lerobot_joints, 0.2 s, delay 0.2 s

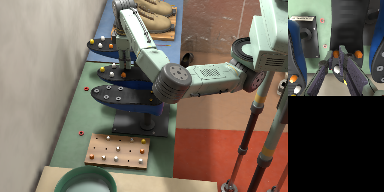R joints -47 109 76 106 -111 -97 -64, 673 -77 956, 1 0 -100, -2 100 0, 14. Torso joints 599. Base. Camera 467 1027 1869, 9 -71 -70, -99 -12 0
{"j1.pos": -47.1, "j2.pos": 108.5, "j3.pos": 75.9, "j4.pos": 106.4, "j5.pos": -111.5, "j6.pos": -97.3, "j7.pos": -64.0, "grip.pos": 12, "t1.pos": 599.5, "forward.pos": 0.0, "left.pos": 0.0, "turn_left.pos": 0.0}

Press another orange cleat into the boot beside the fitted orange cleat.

{"j1.pos": -47.1, "j2.pos": 108.0, "j3.pos": 78.0, "j4.pos": 107.1, "j5.pos": -110.8, "j6.pos": -95.8, "j7.pos": -63.9, "grip.pos": 0, "t1.pos": 598.7, "forward.pos": -0.1, "left.pos": 0.0, "turn_left.pos": 0.0}
